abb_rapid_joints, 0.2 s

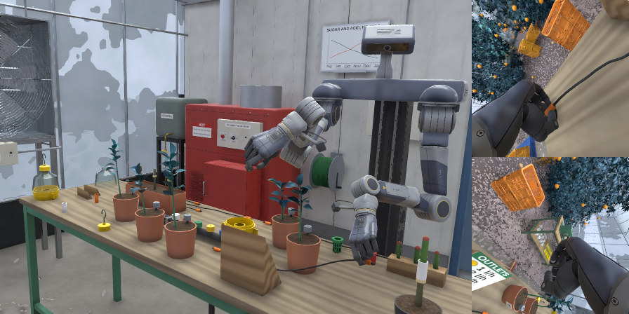R joints -8 68 -29 58 -19 -98 6, 665 -137 389, 0 -61 -79, 100 0 0, 13, tips 17 27 107, 17 67 108, 6 43 74, -10 40 66, -21 39 60. L joints 17 13 -46 94 -26 -80 24, 488 159 127, -1 37 -93, -100 -3 0, 3, tips 19 -34 107, 18 -58 108, 6 -45 62, -10 -43 56, -22 -42 51. Torso joints 763. Base. Camera 1546 528 624, -76 -63 -18, -64 77 3
T_ROB_R: MoveAbsJ [-8.3,67.5,-28.8,58.3,-18.6,-97.8,6.4], vmax, fine, tool0;
T_ROB_R: g_MoveTo 12.9;
T_ROB_R: Set_thumb [17.0,27.0,106.6];
T_ROB_R: Set_index [17.3,66.6,107.7];
T_ROB_R: Set_middle [6.2,43.4,74.4];
T_ROB_R: Set_ring [-10.0,40.3,66.2];
T_ROB_R: Set_little [-21.5,39.0,59.8];
T_ROB_L: MoveAbsJ [16.9,12.7,-45.6,94.5,-26.5,-79.8,23.6], vmax, fine, tool0;
T_ROB_L: g_MoveTo 2.7;
T_ROB_L: Set_thumb [18.5,-33.9,106.6];
T_ROB_L: Set_index [18.3,-57.9,108.1];
T_ROB_L: Set_middle [6.4,-45.3,62.3];
T_ROB_L: Set_ring [-10.0,-43.1,55.7];
T_ROB_L: Set_little [-21.8,-41.9,51.2];
Set_torso [763.3];
Set_base [0.0,0.0,0.0];

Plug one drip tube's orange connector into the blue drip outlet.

T_ROB_R: MoveAbsJ [-8.3,67.5,-28.8,58.4,-18.6,-97.9,6.4], vmax, fine, tool0;
T_ROB_R: g_MoveTo 13.1;
T_ROB_R: Set_thumb [17.0,26.8,106.6];
T_ROB_R: Set_index [16.8,66.9,107.5];
T_ROB_R: Set_middle [6.1,43.4,74.6];
T_ROB_R: Set_ring [-10.0,40.3,66.5];
T_ROB_R: Set_little [-21.3,39.0,59.9];
T_ROB_L: MoveAbsJ [23.4,9.7,-42.4,99.1,-24.5,-77.2,13.9], vmax, fine, tool0;
T_ROB_L: g_MoveTo 0.0;
T_ROB_L: Set_thumb [19.5,-53.4,94.1];
T_ROB_L: Set_index [22.3,-39.3,95.6];
T_ROB_L: Set_middle [6.5,-45.3,62.2];
T_ROB_L: Set_ring [-10.4,-42.6,55.8];
T_ROB_L: Set_little [-21.4,-41.9,51.2];
Set_base [-0.1,-0.1,0.0];
